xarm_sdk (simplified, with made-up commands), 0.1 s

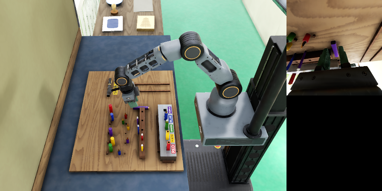R 521 23 62, -26 0 -97, -2 -100 0, 27. Base. Camera 466 934 1088, 0 -68 -73, -100 0 -1
arm.set_servo_cartesian([520.6, 23.0, 61.9, 179.9, 14.9, -1.0])
arm.set_gripper_position(244)
base.move(0.0, 0.0, 0.0)

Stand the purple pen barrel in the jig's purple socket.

arm.set_servo_cartesian([519.6, 23.0, 52.9, 179.9, 14.9, -0.9])
